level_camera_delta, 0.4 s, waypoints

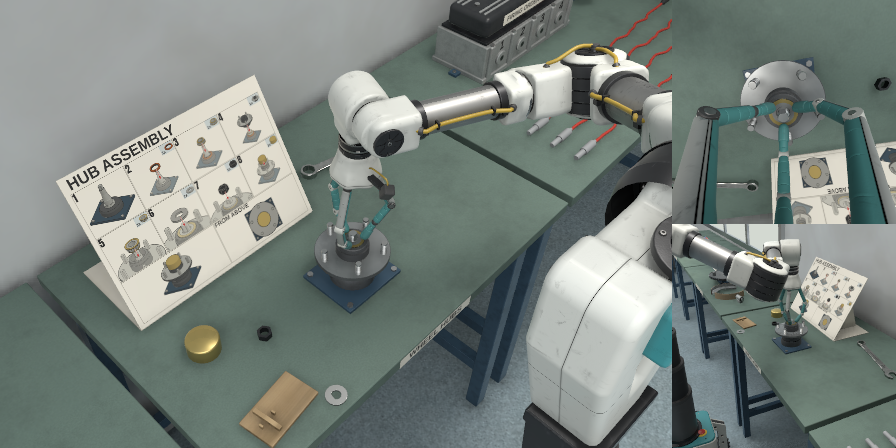R 29 931 872, -2 100 1, -100 -2 -10, 28, tips 0 -20 198, 18 9 199, -18 10 199. Base. Camera 1043, 0 72 70, 100 0 0

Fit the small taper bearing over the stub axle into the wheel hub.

R501497500500500500498t500493501i504503500m497503500 B500500500
